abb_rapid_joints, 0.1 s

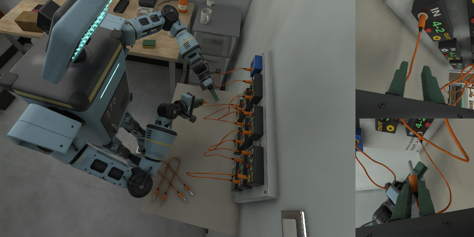R joints 61 13 -70 111 16 -58 111, 458 126 183, 62 66 -42, 0 -54 -84, 12. L joints 89 60 -108 103 47 -6 94, 544 227 96, 64 -58 -50, -1 -65 76, 25. Torso joints 511. Base. Camera 449 -366 896, -10 46 -88, 98 22 0
T_ROB_R: MoveAbsJ [61.2,13.3,-69.7,111.0,15.8,-58.4,111.3], vmax, fine, tool0;
T_ROB_R: g_MoveTo 12.2;
T_ROB_L: MoveAbsJ [89.5,60.3,-108.2,102.8,46.6,-6.0,94.3], vmax, fine, tool0;
T_ROB_L: g_MoveTo 24.6;
Set_torso [511.3];
Set_base [0.0,0.0,0.0];

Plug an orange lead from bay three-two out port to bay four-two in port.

T_ROB_R: MoveAbsJ [65.8,6.3,-69.2,105.2,17.8,-60.8,111.3], vmax, fine, tool0;
T_ROB_R: g_MoveTo 0.0;
T_ROB_L: MoveAbsJ [81.4,68.8,-99.5,113.7,40.6,-10.4,95.5], vmax, fine, tool0;
Set_base [0.2,-0.1,0.0];
